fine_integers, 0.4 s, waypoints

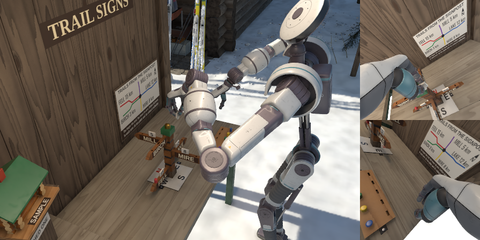R 530 -280 153, 0 0 -100, 87 50 0, 24, tips 21 36 153, 30 80 155, 6 81 155. L 558 258 423, 0 0 -100, -100 -1 0, 0, tips 21 -46 153, 28 -66 155, 5 -67 154. Base. Camera -112 1559 1347, 38 -74 -56, -90 -43 -3
53027,-28017,15313,15682,27207,44,2424,2120,3584,15314,2951,8009,15455,589,8088,15482,55795,25783,42259,-22331,22041,-12,9,2084,-4619,15263,2803,-6627,15462,520,-6709,15406,0,0,0

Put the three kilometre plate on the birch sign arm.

52992,-28009,15283,15685,27209,30,2440,2122,3522,15275,2950,7991,15450,592,8077,15480,58484,35467,45069,-22342,22017,-9,0,2445,-7178,14250,2865,-4747,14658,652,-5960,15063,-3,9,2
